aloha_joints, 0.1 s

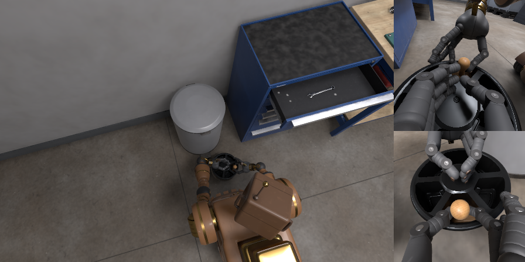R joints -16 11 89 62 -60 3, 393 -153 142, 32 67 -67, 90 -43 0, 15, tips 0 -16 145, 23 77 146, 0 17 147, -23 83 144. L joints 22 -10 34 -124 85 150, 428 -89 167, -30 -88 -36, -95 30 6, 0, tips 0 10 145, 23 -8 147, 0 -8 146, -23 -12 148. Torso joints 264. Camera 101 205 1975, 36 -7 -93, -27 -96 -3
[0.392, -0.183, 0.588, -2.160, 1.490, 2.619, 0.00, 0.000, 0.010, 0.145, 0.023, -0.008, 0.147, 0.000, -0.008, 0.146, -0.023, -0.012, 0.148, -0.282, 0.184, 1.548, 1.079, -1.046, 0.051, 0.12, 0.000, -0.016, 0.145, 0.023, 0.077, 0.146, 0.000, 0.017, 0.147, -0.023, 0.083, 0.144, 0.264]

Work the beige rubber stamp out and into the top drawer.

[0.402, -0.175, 0.553, -2.170, 1.466, 2.605, 0.00, 0.000, 0.010, 0.145, 0.023, -0.008, 0.147, 0.000, -0.008, 0.147, -0.023, -0.023, 0.151, -0.273, 0.158, 1.564, 1.039, -1.063, 0.076, 0.00, 0.000, 0.013, 0.128, 0.023, 0.077, 0.146, 0.000, -0.027, 0.117, -0.023, 0.088, 0.140, 0.264]
